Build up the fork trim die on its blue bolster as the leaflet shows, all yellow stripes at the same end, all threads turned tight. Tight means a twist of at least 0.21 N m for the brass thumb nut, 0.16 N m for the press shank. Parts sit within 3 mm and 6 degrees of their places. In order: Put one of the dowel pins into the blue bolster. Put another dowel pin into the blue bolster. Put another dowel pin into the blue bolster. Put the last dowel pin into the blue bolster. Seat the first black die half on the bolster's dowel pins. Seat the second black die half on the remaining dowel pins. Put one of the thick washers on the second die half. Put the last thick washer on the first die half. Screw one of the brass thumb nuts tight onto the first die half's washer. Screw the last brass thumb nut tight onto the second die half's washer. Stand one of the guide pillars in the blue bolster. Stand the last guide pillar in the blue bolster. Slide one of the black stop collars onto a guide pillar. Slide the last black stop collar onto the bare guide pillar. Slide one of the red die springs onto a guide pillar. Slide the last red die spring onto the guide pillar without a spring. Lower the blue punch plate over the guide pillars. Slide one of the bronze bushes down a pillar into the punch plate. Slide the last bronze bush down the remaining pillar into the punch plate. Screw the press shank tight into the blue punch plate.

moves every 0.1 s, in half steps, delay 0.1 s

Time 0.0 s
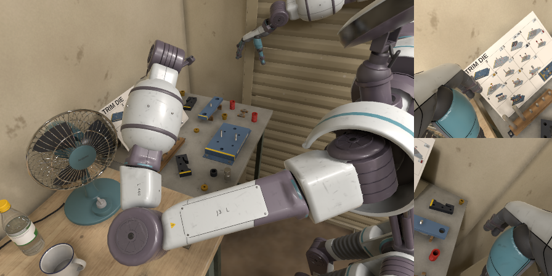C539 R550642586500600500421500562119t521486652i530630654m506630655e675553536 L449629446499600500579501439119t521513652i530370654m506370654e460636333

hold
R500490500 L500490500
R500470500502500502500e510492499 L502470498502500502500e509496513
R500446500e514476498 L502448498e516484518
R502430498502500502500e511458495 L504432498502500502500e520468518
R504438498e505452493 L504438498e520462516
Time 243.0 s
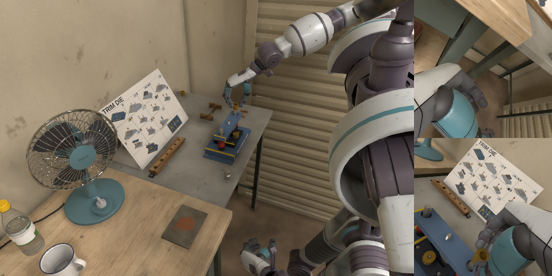C539 R527668519495600498401495509020t522537653i533577654m508577654e660569532 L541731383546540579584453475040t521473653i530412655m506412654e578661232

R500512500
R500512500
R500512500
R500510502
R502510500
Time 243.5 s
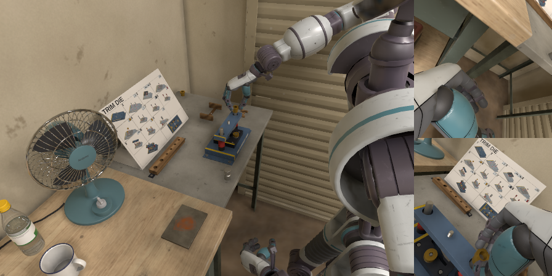C539 R527671520495600498401495509020t522537653i533577654m508577654e659570533 L541731383546540579584453475040t521473653i530412655m506412654e578661232

R502512500
R500512500
R500510500
R500508500
R500508500m500492498
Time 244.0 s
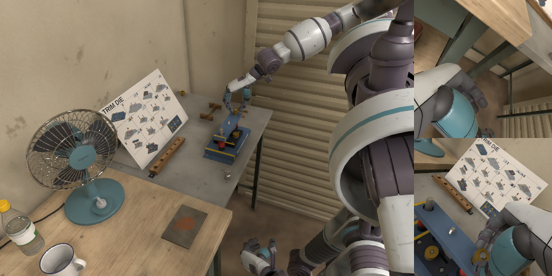C539 R527674520495600498401495509020t522537653i533577654m508577654e658571533 L541731383546540579584453475040t521473653i530412655m506412654e578661232

R500506500
R500508500
R500510500
R500510500
R500510500
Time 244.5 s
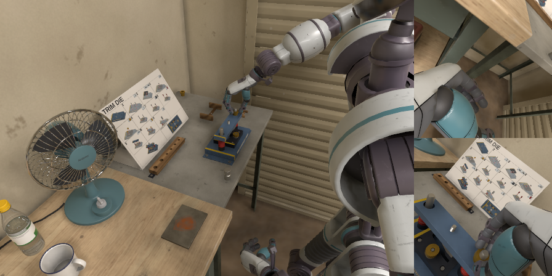C539 R527676520495600498401495509020t522537653i533578654m509578655e657572534 L541731383546540579584453475040t521473653i530412655m506412654e578661232

hold
R500504498
hold
hold
hold
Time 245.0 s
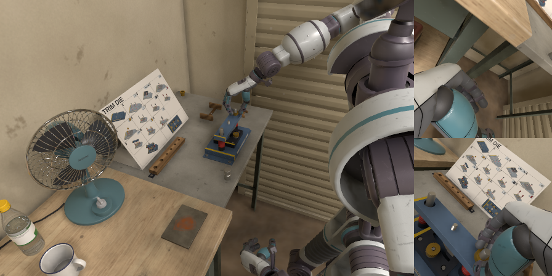C539 R527677520495600498401495509020t521537653i533578654m509578655e657572534 L541731383546540579584453475040t521473653i530412655m506412654e578661232

R500500500500502500500t500509498i499495499m500496498
R500500500500506500500t499500500i500499500m500499500
R500500500500508500500t500499500i500501500m500501500
R500500500500508500500
R500500500500506500500t501500500i500501500m500501500
R500500500500506500500t500499500i500501500m500501500
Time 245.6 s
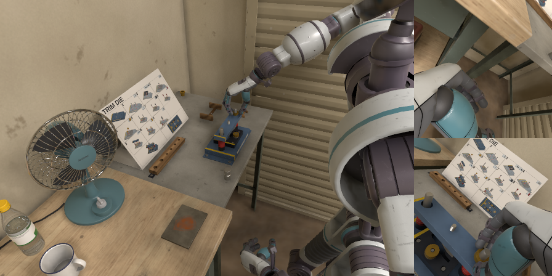C539 R527677520495600499401495515024t521535653i534579655m509579655e657573534 L541731383546540579584453475040t521473653i530412655m506412654e578661232

R502500500502508500500t500495500i500505500m500505500
R502498498500508500500t500491500i500509500m500510500
R500486498m500509499
R500472500t500496500i500505500
R500452502e519490490
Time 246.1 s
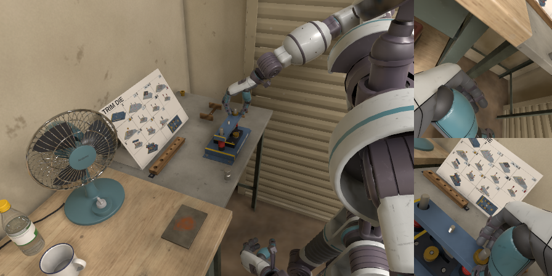C539 R527675519495600499402495520042t521526653i534588655m509589654e658572533 L541731383546540579584453475040t521473653i530412655m506412654e578661232

R495440505500502500500
R481446526500510500500
R464470550500518500500
R447494574500526500500
R437510587502530498500
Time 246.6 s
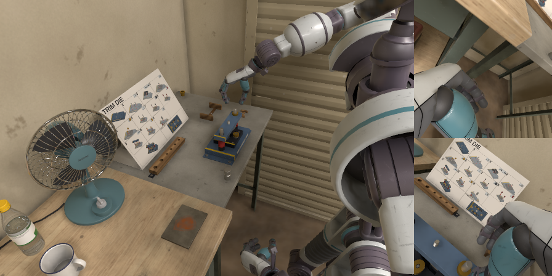C539 R522664526494600499404495528042t521526653i534589655m509590654e657573534 L541731383546540579584453475040t521473653i530412655m506412654e578661232

R435520591502532498500
R435526589502532500500
R437528589502532500500
R437530589502532500500
R435534589504532500500
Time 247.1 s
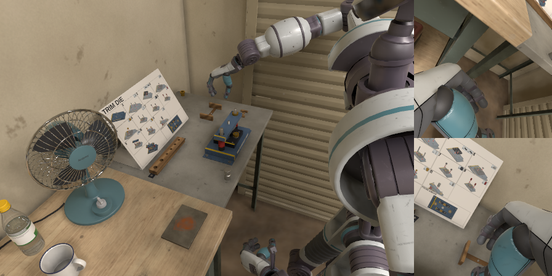C539 R506670550496600500416496554042t521526653i534589655m509590654e640584540 L541731383546540579584453475040t521473653i530412655m506412654e578661232

R435536587504532500500
R435538587504532500500
R437536589502532500500
R437538587502532500500e413540506
R437536587504532500500
